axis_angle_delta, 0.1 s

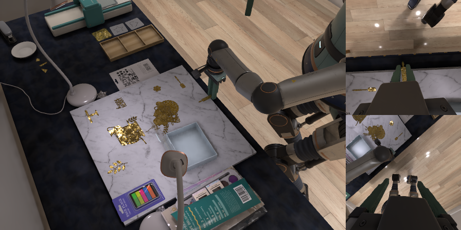R 408 44 1121, 0 0 -100, 0 -100 0, 80. L 480 141 769, 0 0 -100, -73 68 0, 14. Camera 411 968 1708, 16 -58 -80, -97 -26 -1

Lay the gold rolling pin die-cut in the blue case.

right position: 0.0 0.0 0.0
left position: 0.2 1.4 2.7; rotation: -0.04 -0.08 -1.00 0.7; gripper: 1.2
